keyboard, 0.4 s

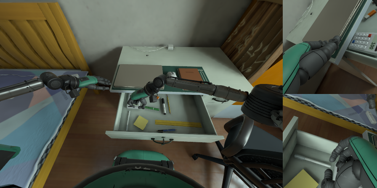R -32 495 256, -5 97 -25, -98 0 22, 8, tips 17 31 106, 18 63 108, 6 44 74, -10 40 66, -22 40 60. L -257 443 339, 6 100 7, -62 10 -78, 27, tips 69 -87 87, 32 -125 114, 6 -134 119, -20 -126 113, -44 -106 98. Base. Head 4 46. Camera 1262, -1 81 58, 100 1 0

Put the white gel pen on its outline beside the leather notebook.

B -5 15 7.2
